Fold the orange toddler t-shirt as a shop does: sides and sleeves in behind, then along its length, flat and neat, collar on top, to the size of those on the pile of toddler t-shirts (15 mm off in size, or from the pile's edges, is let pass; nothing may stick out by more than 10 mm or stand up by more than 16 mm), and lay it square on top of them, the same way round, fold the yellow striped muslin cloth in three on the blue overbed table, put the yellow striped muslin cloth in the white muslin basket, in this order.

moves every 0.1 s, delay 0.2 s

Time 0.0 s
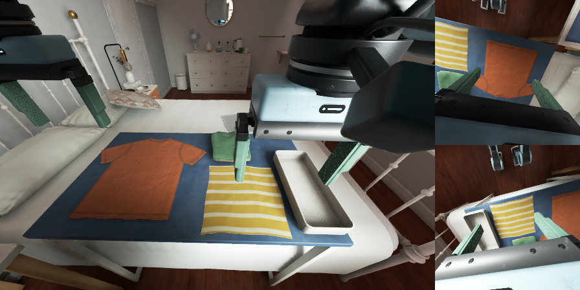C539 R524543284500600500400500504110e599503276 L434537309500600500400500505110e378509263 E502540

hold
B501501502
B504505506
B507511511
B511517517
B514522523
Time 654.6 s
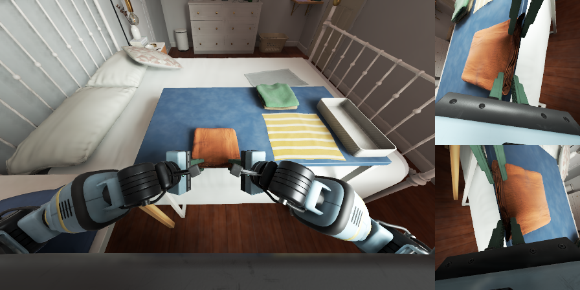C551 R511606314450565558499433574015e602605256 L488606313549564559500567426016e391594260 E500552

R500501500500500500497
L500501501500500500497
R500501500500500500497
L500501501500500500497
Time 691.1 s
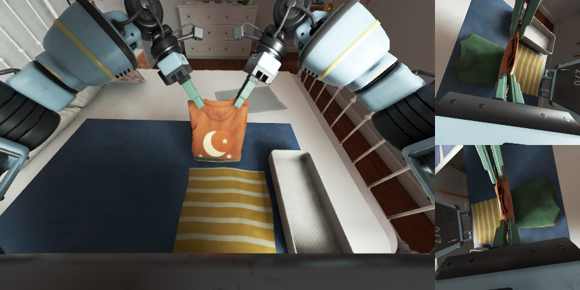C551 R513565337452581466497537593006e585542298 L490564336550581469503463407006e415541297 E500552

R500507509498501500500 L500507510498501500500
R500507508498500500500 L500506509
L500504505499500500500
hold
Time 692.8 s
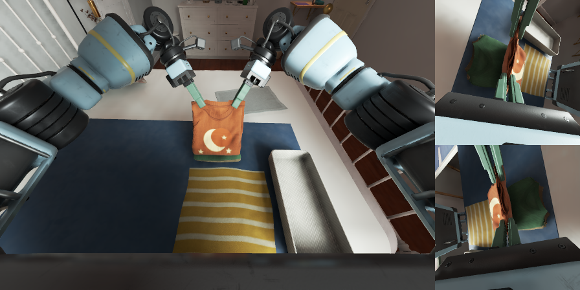C551 R513573348452580464499540592006e574543300 L490573347550580466501460408006e427542299 E500552

R500517512502501500500 L500517511502500500500
R499517510 L500517511
R500517509502500500500 L499517510502500500500
R499517509502500500500 L500517509502500500500
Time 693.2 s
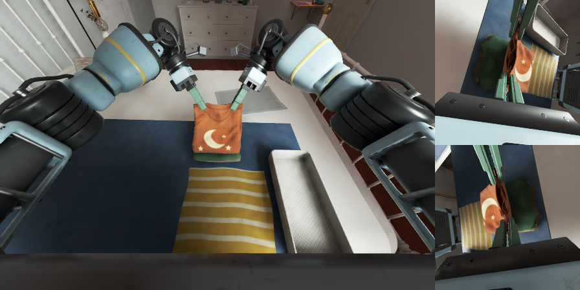C551 R513580353451581467500538592006e569544301 L490580352550580468501462407006e433544300 E500552

R500517508502501500500 L500517508502500500500
R499516506502500500500 L500516506502500500500
R500515505502500500500 L500514505502500500500
R499513504502500500500 L500512504502500500500
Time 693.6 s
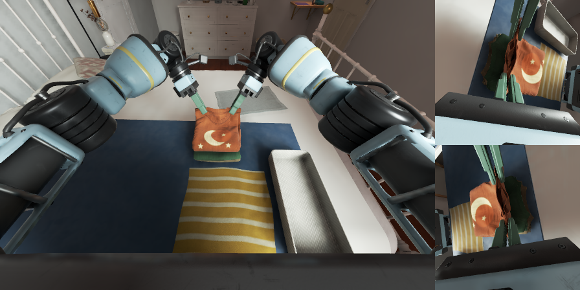C551 R513588356451581469500536593006e564546301 L490588356550581470501465406006e438546300 E500552

R500510503502501500500 L500510504502501500500
R500508502 L500509503
L500505501
hold
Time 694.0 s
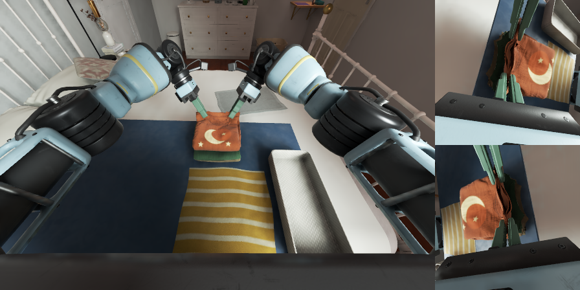C551 R513593358451582472500533594006e564548300 L490593358550582471500467406006e441547300 E500552

hold
hold
hold
hold
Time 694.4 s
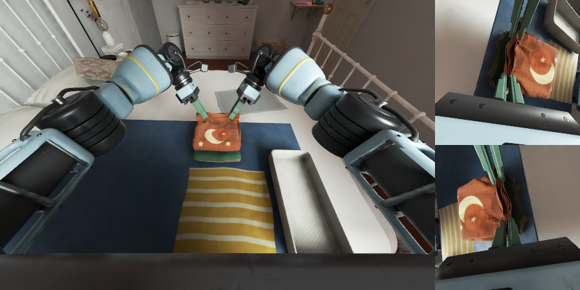C551 R513593358451582472500533594006e564548300 L490593358549582472500467405006e440547300 E500552

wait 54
R500497498 L500496498
R500492496499499500500 L500492496
R500488495 L500488495499499500500
R500486494498500500500 L500486494498499500500
R501485493498500500500 L500484492498500500500
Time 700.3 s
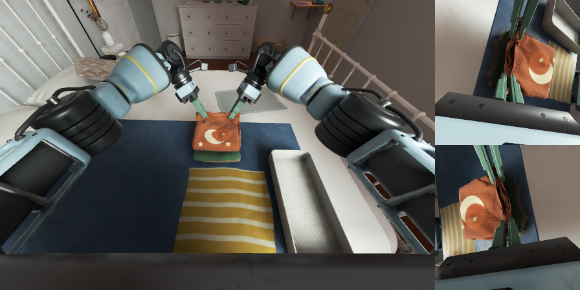C551 R512591357451582471500534594006e566548300 L490591357549582472500467406006e436547300 E500552

R501483491498499500500 L500483491498500500500
R500481490 L500481489498500500500
R501479489499499500500 L500479488
R501478487 L500478486499499500500
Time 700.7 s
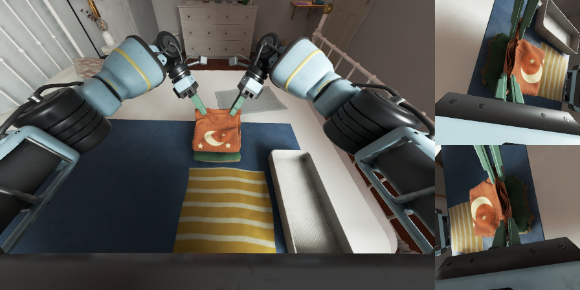C551 R513584354451581468499536593006e571546300 L490584353550581470501465406006e431545299 E500552

R501477486 L500477485
R500477484 L500477484
R500477483500499500500 L501477483500500500500e483489497
R501478482501499500500 L501478481501499500500e480490496
